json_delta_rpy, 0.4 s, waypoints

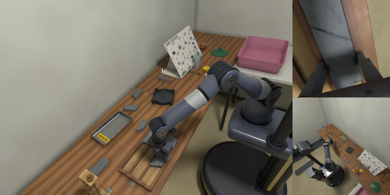R 392 500 35, 0 0 -100, -100 -1 0, 57. Base. Camera 97 928 866, 48 -60 -64, -82 -56 -10

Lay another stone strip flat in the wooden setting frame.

{"arm": {"position": {"x": -1.5, "y": -0.3, "z": 13.8}, "rotation": {"roll": -0.1, "pitch": 0.0, "yaw": 0.0}}, "base": {"forward": -0.2, "left": 0.1, "turn_left": 0.0}}
